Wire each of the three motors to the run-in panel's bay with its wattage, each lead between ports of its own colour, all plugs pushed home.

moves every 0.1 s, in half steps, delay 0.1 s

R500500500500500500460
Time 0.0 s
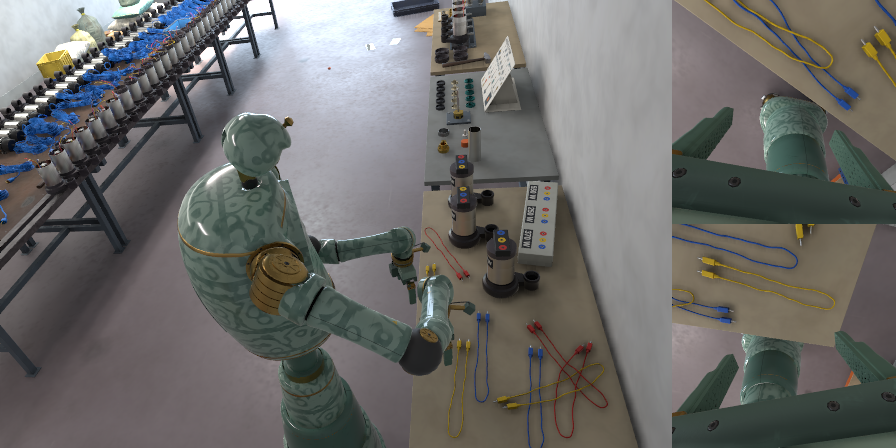C539 R528807477500600500524500403110e512725411 L512824550501600500524500403110e439766547

R495500507505506505460
R487498518514516511460
R480496531523528519460
R478490543532540526460 L498498500
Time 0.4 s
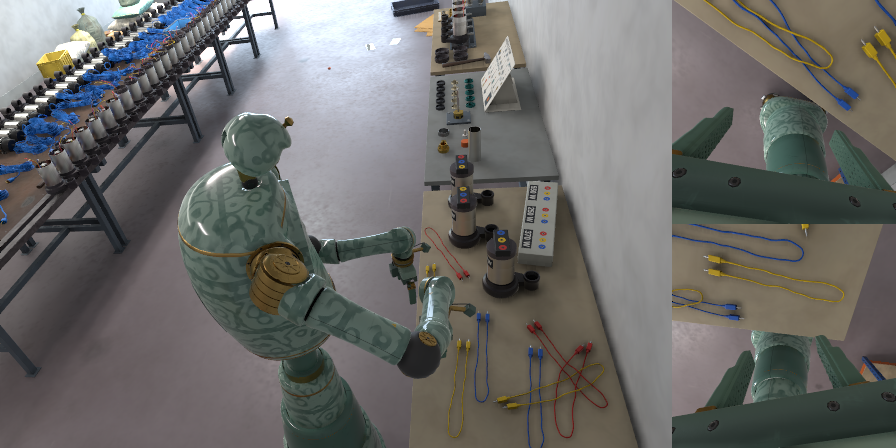C539 R526807480494600508516508402056e511727410 L512824550501600500524500403110e439766547

R480478555540552534478
R488464565550564540500
R503450570555572545500
R521436571556574549500
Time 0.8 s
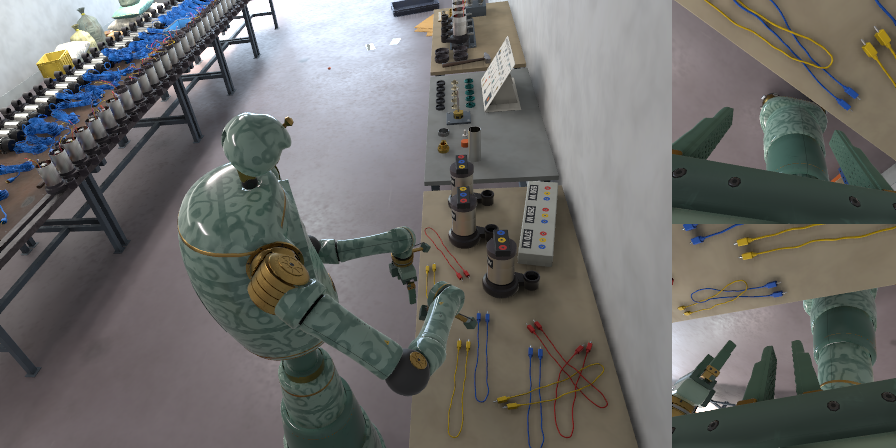C539 R523801492479588544470537412019e505734406 L512824550501600500524500403110e439766547

R540420567558576551500
R556406559561578554500
R570398548563574556500e446552508
R585390536564572559500e449554521
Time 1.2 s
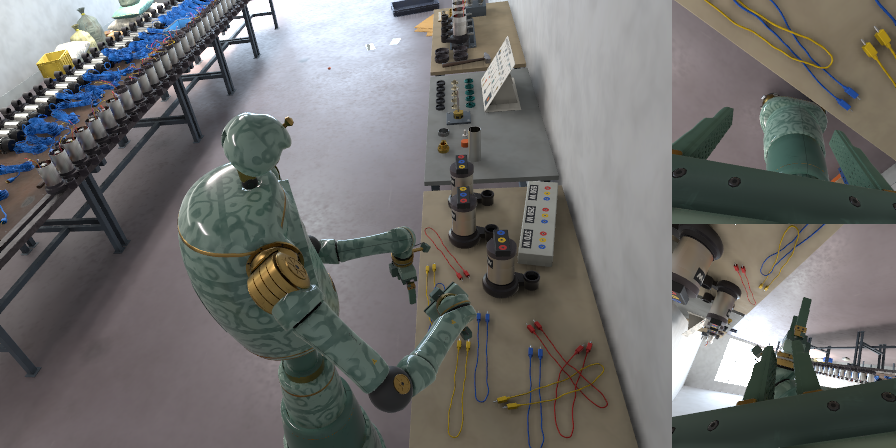C539 R532783506488552584416541463019e495743403 L512824550501600500524500403110e439766547

R595382524568568561500
R603376513571564564500
R603374503575556567500
R600374496579546568500
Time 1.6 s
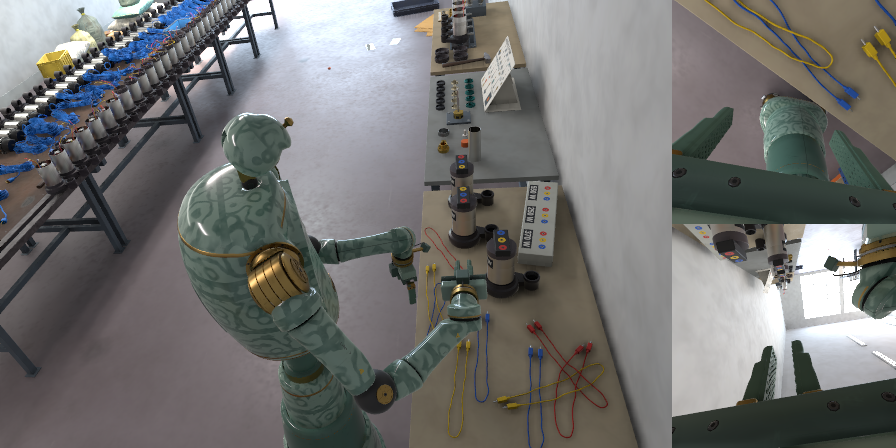C539 R554758510520507598402499520019e487753409 L512824550501600500524500403110e439766547

R592372497579534566500
R582374499579524566500
R568378507576512561500
R556384517571502556500
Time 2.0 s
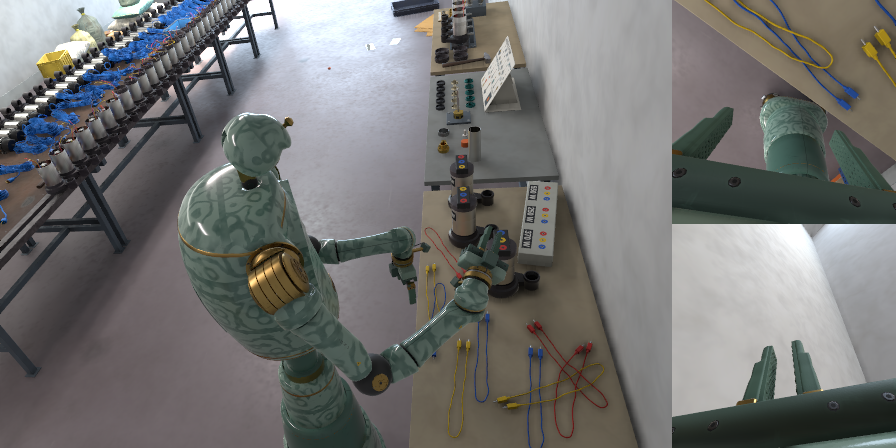C539 R574728509549467581426435518019e486758428 L512824550501600500524500403110e439766547

R542398526561494552500
R529410532552486546500
R517432538539482542500
R508460542525480539500
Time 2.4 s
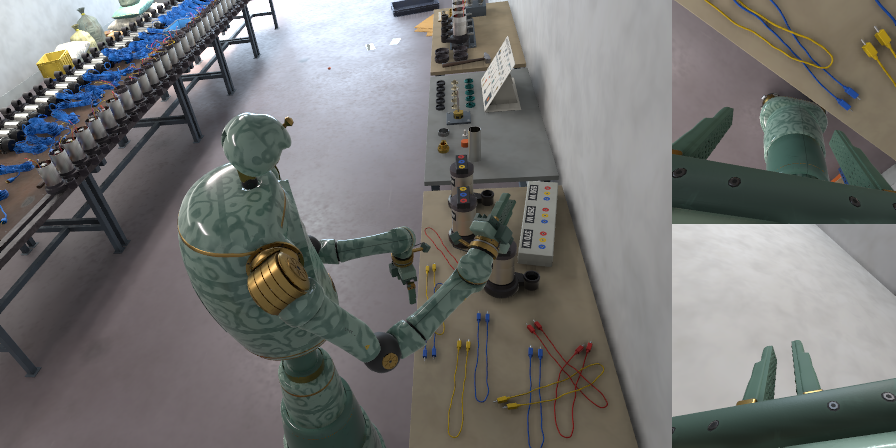C539 R581711514555457571451414486019e491755436 L512824550501600500524500403110e439766547

R505492538511482537500
R503526529498484532500
R506564509484488532500
R513598486472494529500
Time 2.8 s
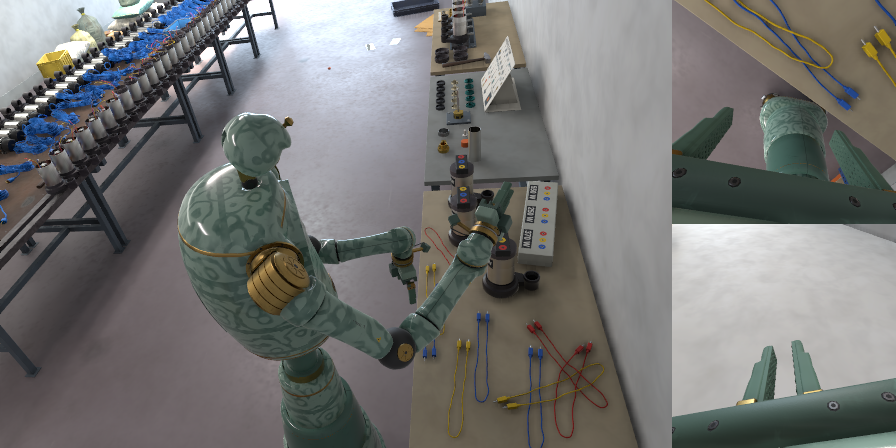C539 R582713522556468576478405476019e500748432 L512824550501600500524500403110e439766547

R513586476476498522500
R505542485488500510500
hold
R497498504498500500500
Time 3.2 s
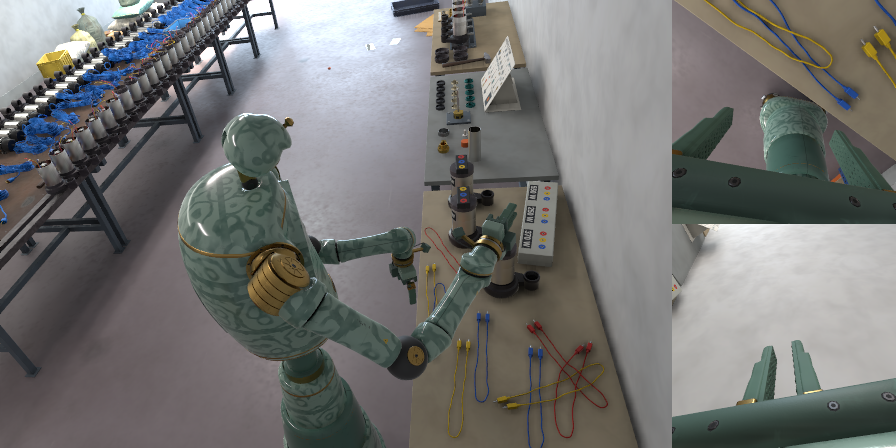C539 R584727519558485580491401489019e505740420 L512824550501600500524500403110e439766547

R500498502
hold
R507536475487502504500
R518590438469506513500
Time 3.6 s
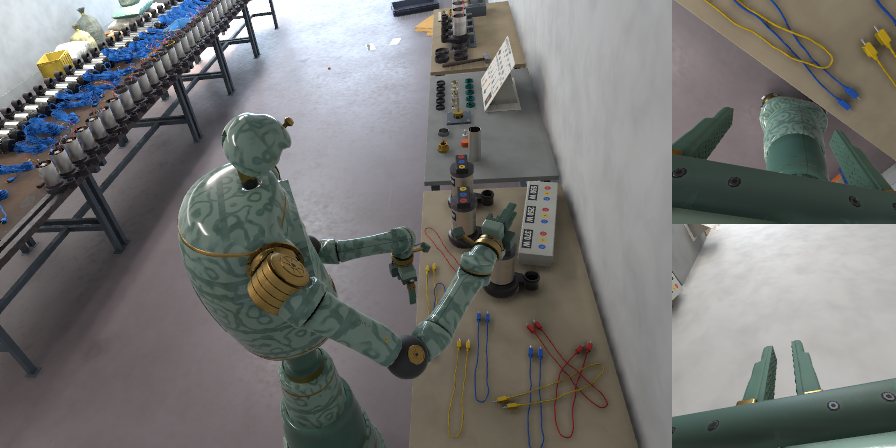C539 R584727519558487580491401490019e506740419 L512824550501600500524500403110e439766547

R538562418478514522500
R560468420507524528500
R568406427527530527500
R562392430531532528500
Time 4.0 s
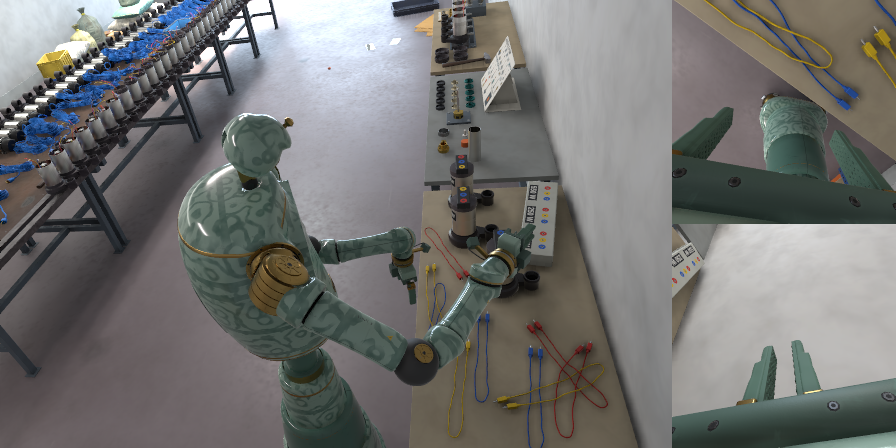C539 R594731502569502572507400495019e510727407 L512824550501600500524500403110e439766547

R552400426527530527500
R546406419527530527500
R536414415527530527500
R525422419527530527500e498438467
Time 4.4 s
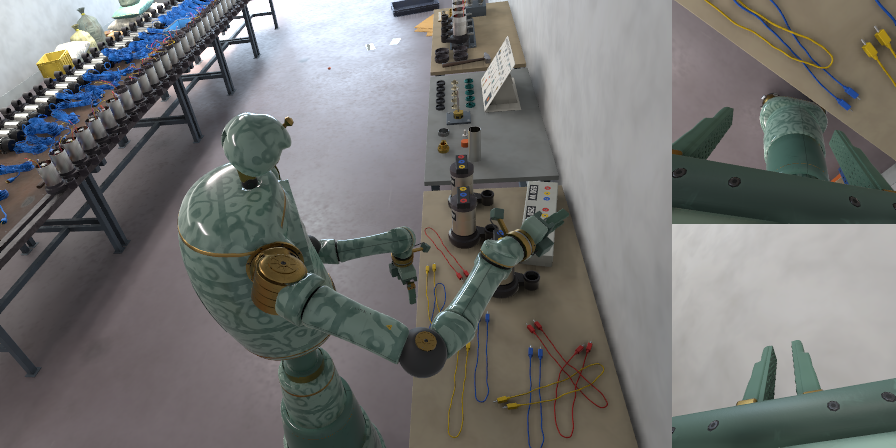C539 R606710485583504555524407471019e513712400 L512824550501600500524500403110e439766547

R516430424527528529500
R508438426527526531500
R495446428525524531500
R487450430524522533500
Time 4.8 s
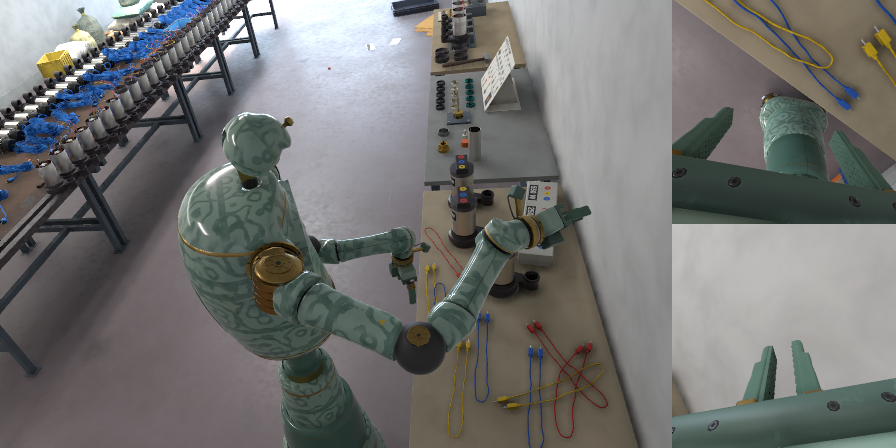C539 R608696469591514539535422448019e512699393 L512824550501600500524500403110e439766547

R475456438526520535500
R466462445526516537500
R456468451524512537500
R445472457521510539500
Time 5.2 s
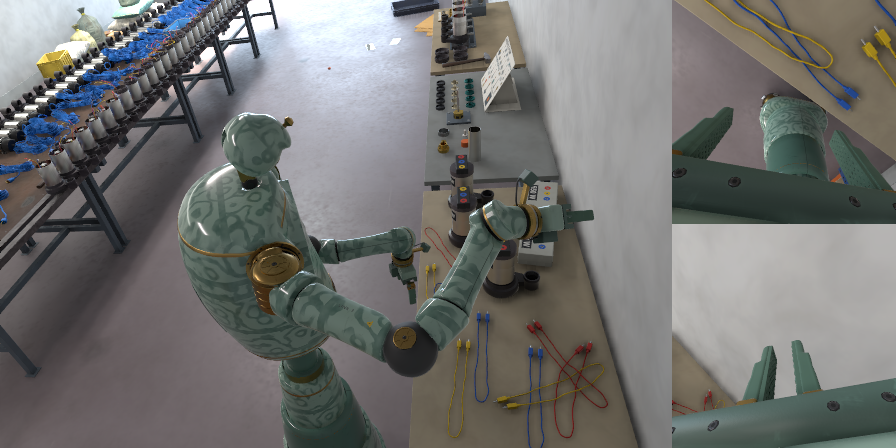C539 R603687455590531531544444430019e508691386 L512824550501600500524500403110e439766547

R436476464519508538500
R427478468519506538500
R419482475519502540500
R413484478517500540500e467472471
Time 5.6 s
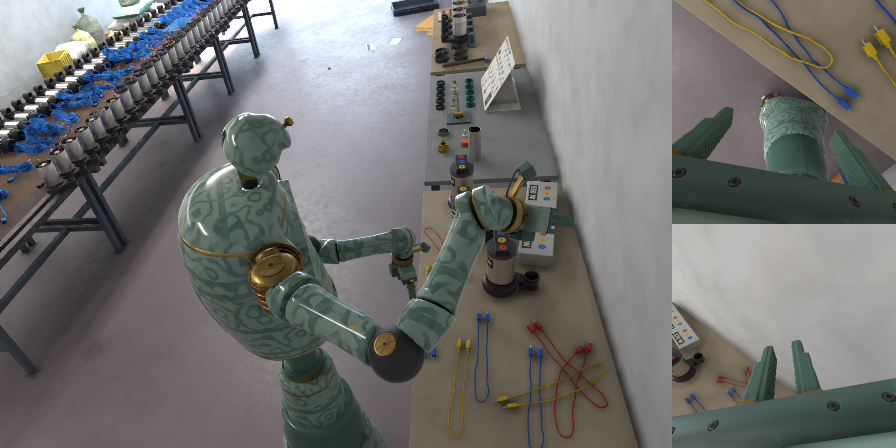C539 R588682447580551532552469420019e502685380 L512824550501600500524500403110e439766547

R410486479513498537500
R412488482512496535500
R423500477508500532500
R437510466501504529500
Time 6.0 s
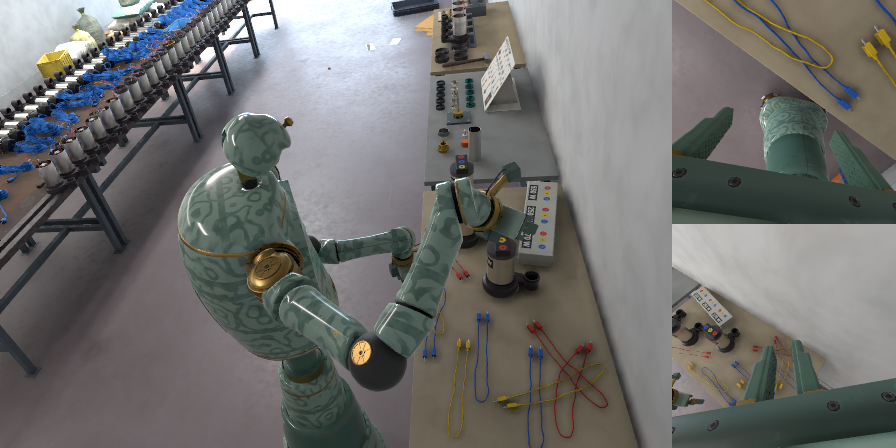C539 R569679443564566539558491419019e495680374 L511824550501600500524500403110e439766547

R452514465498504524500
R463514471496504520500
R477510481498504512500
hold
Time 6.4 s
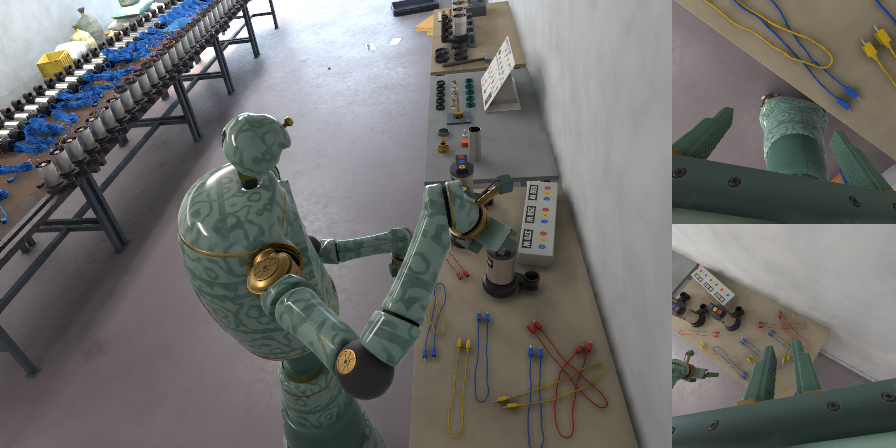C539 R559682436554576536556499417019e490680370 L512824550501600500524500403110e439766547

R500500500500500502500
hold
hold
L502498500
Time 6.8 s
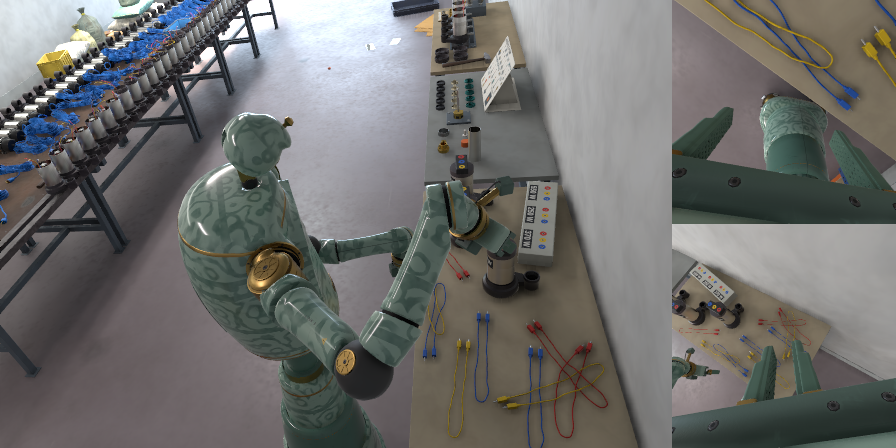C539 R559682435553577536556500417019e490680370 L512824550501600500524500403110e439766547

L513490505501502496500
L533476510502504490500e515496517
L554458518503506486500e525494531
L571440521502508480500e535488541
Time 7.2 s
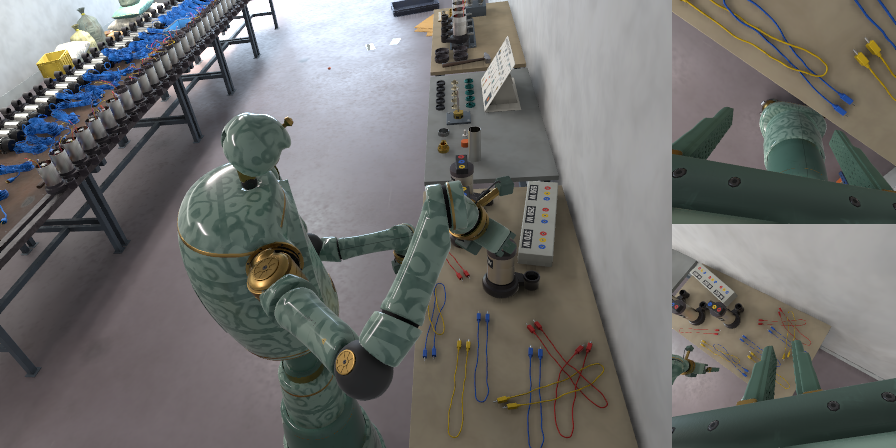C539 R559682435553577536556500417019e490680370 L516820551505600501522500402110e440765549

L587422526502512476500e541482552
L596402530505516472500e551474562
L600384531506518469500e556466571
L602366531506520467500e558454580
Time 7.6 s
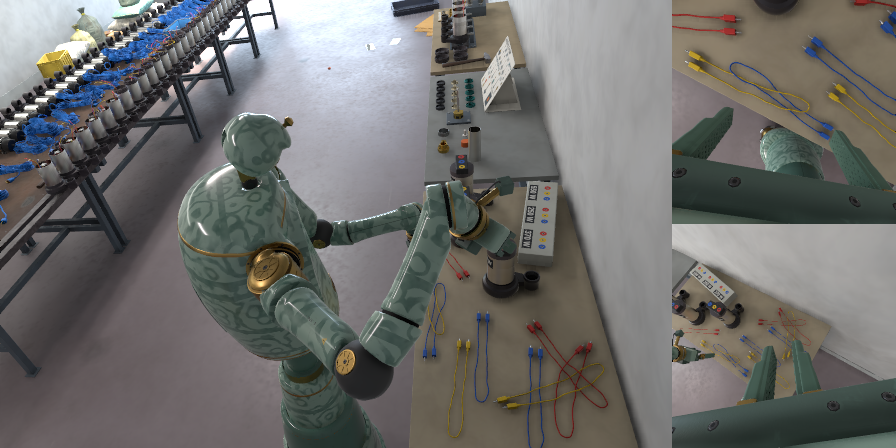C539 R559682435553577536556500417019e490680370 L535802557524597503512500401110e449761560

L594356530508522469500e559442586
L584344532510524469500e558428592
L569338531511524472500e551414595
L551336532511524474500e543400598
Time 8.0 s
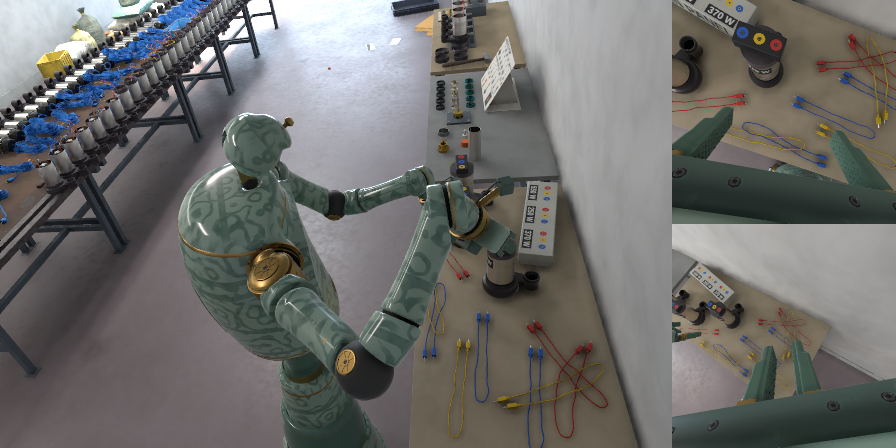C539 R559682435553577536556500417019e490680370 L557766564548588503493507400110e465744583

L532340536512522478500e531390597
L515344541513520482500e517380593
L497354546512516488500e502376586
L480360551512512492500e485374583
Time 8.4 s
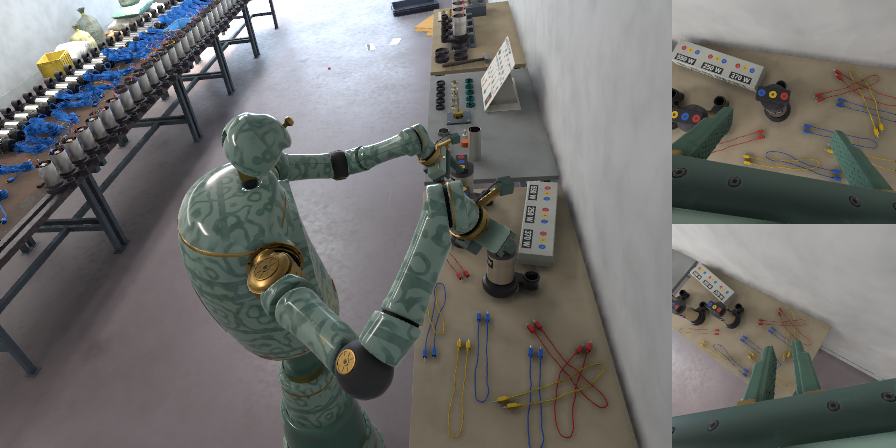C539 R559682436553577536556500417019e490680370 L561736571559581503482518403110e470726598

L465372557509508494500e468378575
L452382560e451382568
L440394562500498498500e438394558
L432406561498496500500e430408550
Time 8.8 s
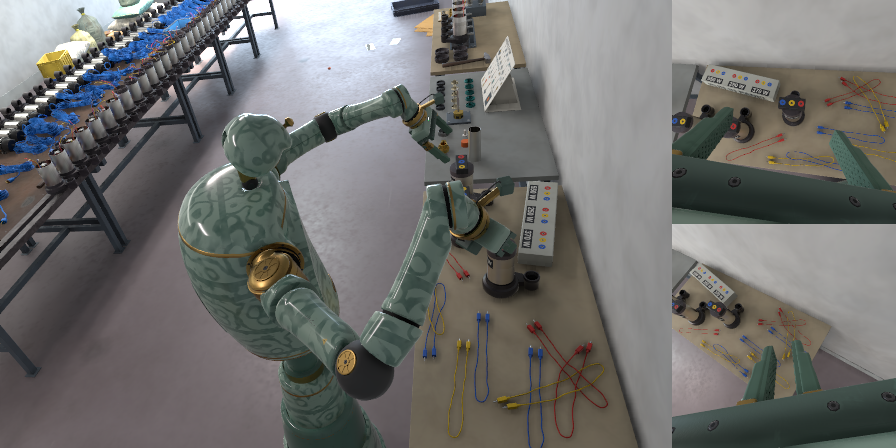C539 R559682435553577536556500417019e490680370 L553710584563578505478524405110e463699614

L429418554494494501500e424420539
L426428547490492500500e418434534
L427442541486492499500e420452526
L431448534484494499500e423462520
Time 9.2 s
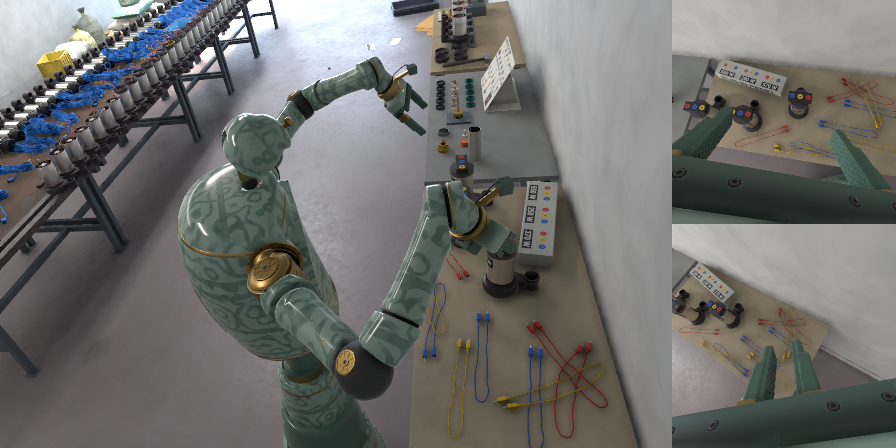C539 R559682435553577536556500417019e490680370 L535692596563578504484518403110e442680625

L436460529484494501500e430476515
L443466520484494499500e443484510
L451474513486496499500e448494509
L460480509486498499500e460496505
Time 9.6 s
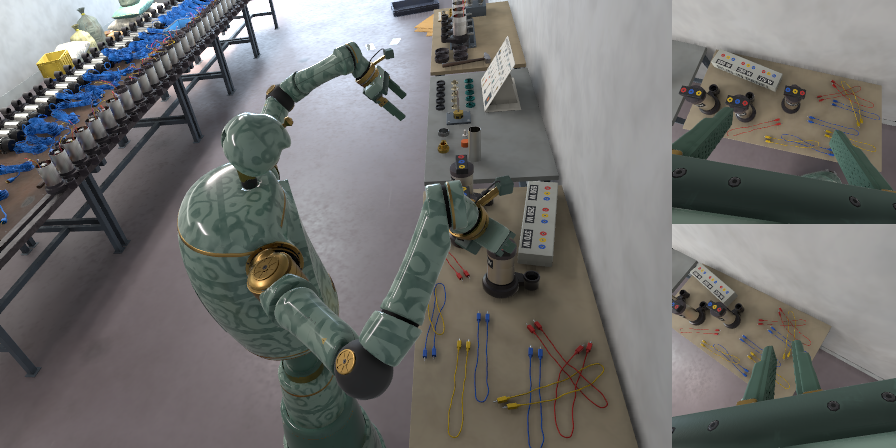C539 R559682436553577536556500417019e490680370 L524685601564577498488507401110e431676627

L470486507488498500500e467498504
L479492504492498499500
L487496502
hold
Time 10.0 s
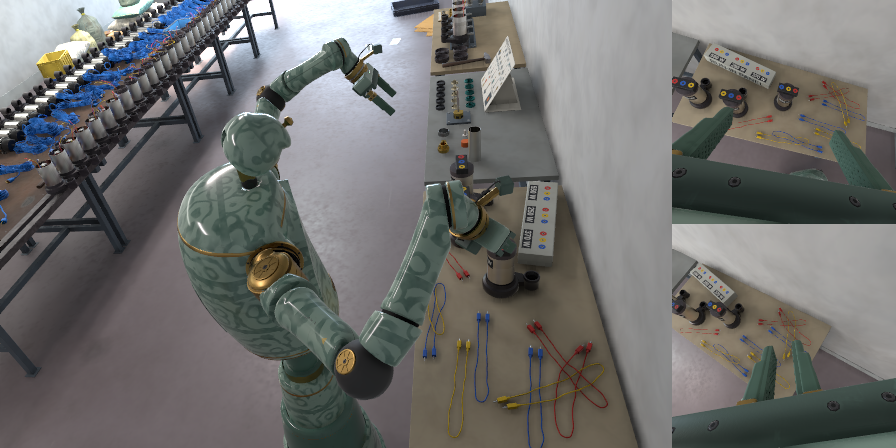C539 R559682436553577536556500417019e490680370 L518683602564576493489500401110e424676628

hold
hold
R498502500 L500502500
R498508500e500510500 L500508500e504512501
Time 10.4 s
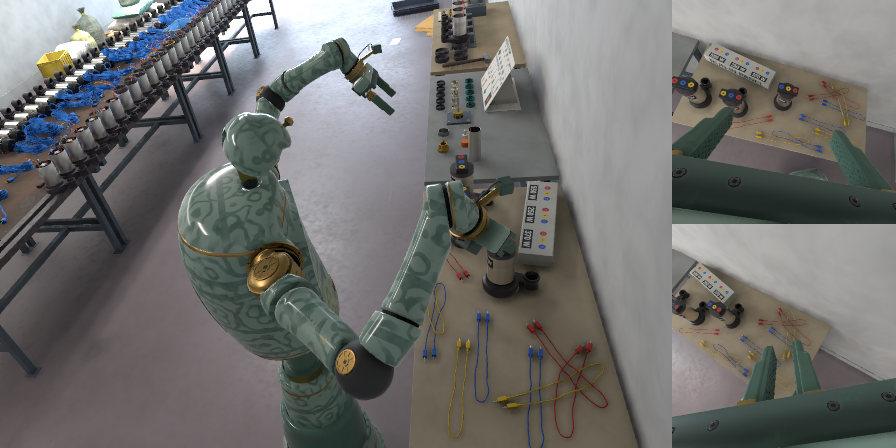C539 R559682435553577536556500417019e490680370 L518683602564576493489500401110e423676629

R500518500e504524501 L500516500e506524501
R500526500e506534503 L500526500e506534501
R500534500e504540501 L500534500e506542501
R500542500e502544500 L500542500e504546501
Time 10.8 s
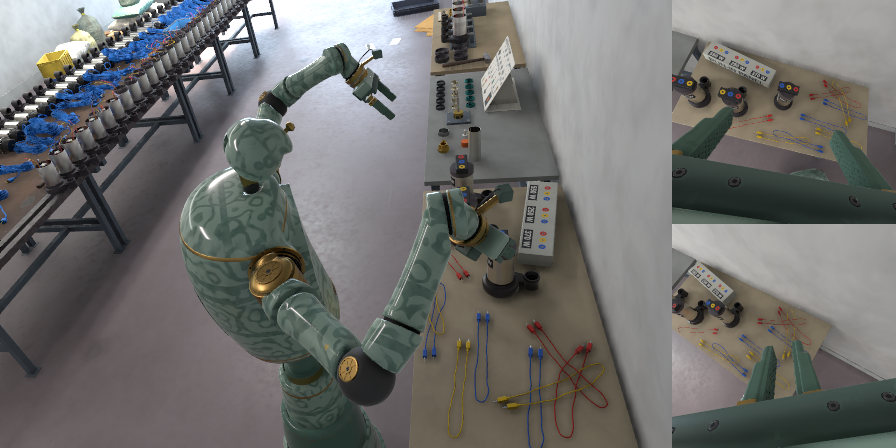C539 R559687436553577536556500417019e490684370 L518687602564577493489500401110e424681629

R500550500e500548498 L500550500e502552502
R500548500e502548498 L498548500e504550501
R500540500e504544501 L498542500e504546501
R498540500e504544501 L500540500e506544501
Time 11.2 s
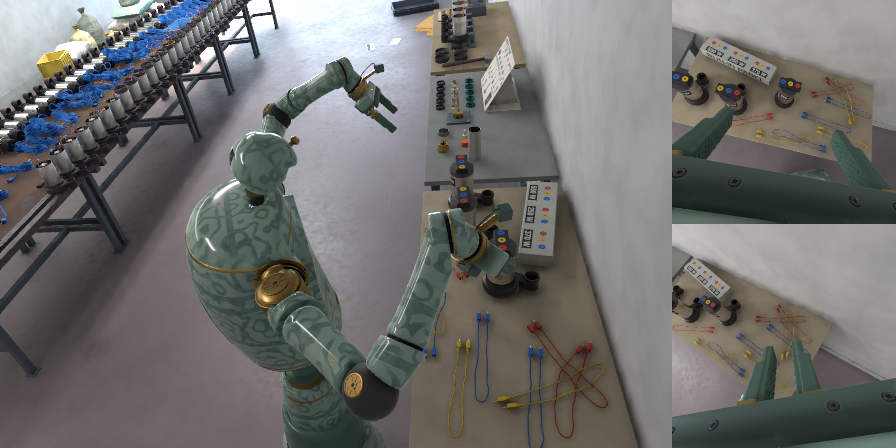C539 R559698436553577536556500417019e490694370 L518698602564576493489500401110e425692629

R498536500e504540501 L500536500500500502500e506540501
R500534500e502536500 L500532500e504536501
R500538500e504540501 L500536500e504542501
R500540500e504546501 L500542500e504548503
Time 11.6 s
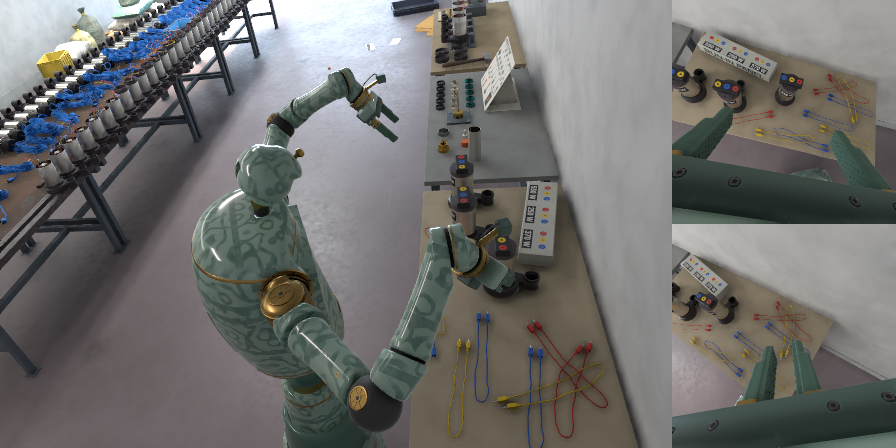C539 R559706436553577536556500417019e491703370 L518706602564577493489500401110e426700629

R500540500e504544501 L500542500e504546503
R500538500e502540500 L500538500e502542502
R498542500e502542500 L498540500e502544502
R498544500e504546501 L498544500e504548503
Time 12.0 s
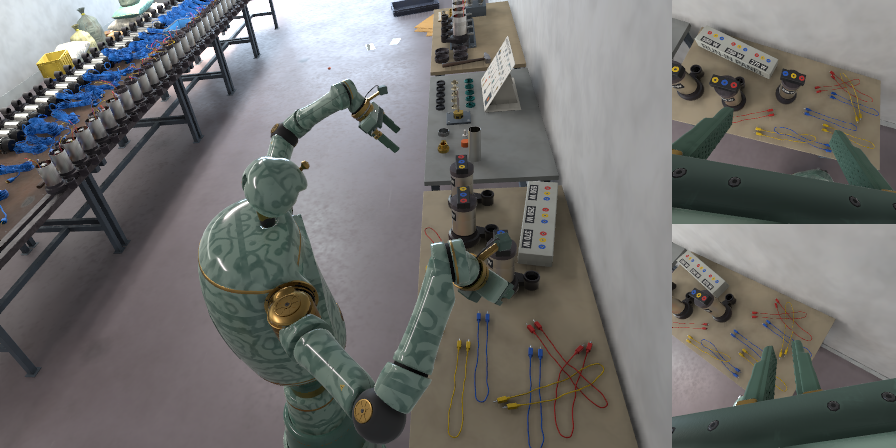C539 R559715436553577536556500417019e492712370 L518715602564577493489500401110e427710630

R500542500e506546501 L500542500e504548503
R500538500e506542501 L500538500e504546503
R500540500e504542501 L500538500e504544503
R500540500e506542501 L500540500e504544503
